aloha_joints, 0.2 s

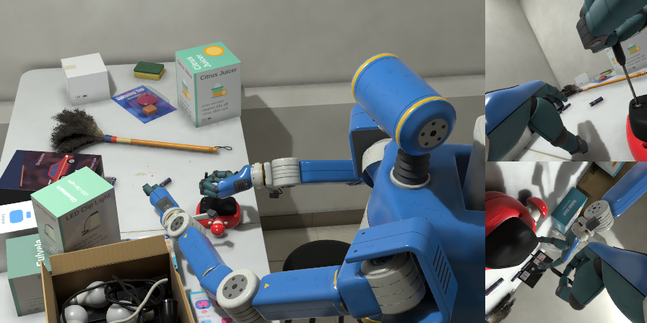R joints -12 43 -7 136 -5 -37 -40, 526 -309 136, 84 -52 -16, 53 85 -2, 0, tips 18 36 107, 19 54 108, 7 44 66. L joints 63 3 -69 55 8 -9 73, 634 -289 50, 21 -62 -76, -65 49 -58, 85, tips 15 3 124, 21 -97 125, 4 -97 125. Torso joints 503. Base. Camera 262 1216 1363, 8 -79 -60, -99 -11 0
[1.105, 0.047, -1.196, 0.953, 0.133, -0.155, 1.270, 0.88, 0.015, 0.003, 0.124, 0.021, -0.097, 0.125, 0.004, -0.097, 0.125, -0.216, 0.757, -0.119, 2.366, -0.086, -0.640, -0.699, 0.00, 0.018, 0.036, 0.107, 0.019, 0.054, 0.108, 0.007, 0.044, 0.066, 0.503, 0.000, 0.000, 0.000]

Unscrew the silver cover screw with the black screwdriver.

[1.106, 0.045, -1.197, 0.949, 0.135, -0.153, 1.271, 0.88, 0.015, 0.003, 0.124, 0.021, -0.097, 0.125, 0.004, -0.097, 0.125, -0.222, 0.749, -0.123, 2.356, -0.097, -0.627, -0.699, 0.00, 0.019, 0.049, 0.100, 0.021, 0.041, 0.099, 0.007, 0.044, 0.066, 0.503, 0.000, 0.000, 0.000]
